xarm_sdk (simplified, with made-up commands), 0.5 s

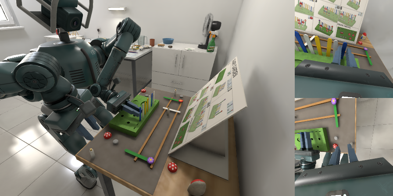R 401 -262 132, 10 26 -96, 16 -96 -24, 24. L 442 -60 76, 97 0 -25, 1 -100 1, 16. Base. Camera 671 -448 432, -37 76 -54, 90 44 0
right.set_servo_cartesian([401.4, -262.0, 132.2, -166.1, -8.0, 7.3])
right.set_gripper_position(185)
left.set_servo_cartesian([441.9, -59.7, 75.8, 178.1, -75.5, 2.2])
left.set_gripper_position(124)
base.move(0.0, 0.0, 0.0)

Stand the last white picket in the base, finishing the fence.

right.set_servo_cartesian([401.4, -262.1, 132.4, -166.1, -8.0, 7.3])
left.set_servo_cartesian([433.3, -58.6, 98.2, 179.0, -75.1, 1.3])
